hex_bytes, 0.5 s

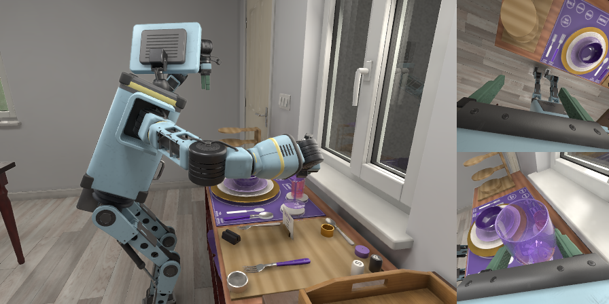R 252 339 880, 9 57 81, 99 0 -10, 78. L -126 54 1418, 0 100 0, 28 0 -96, 110. Base. Camera 524, 0 29 96, 100 1 0

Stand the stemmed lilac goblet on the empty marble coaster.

7667E69D9800800800624800800800800800800000800800800
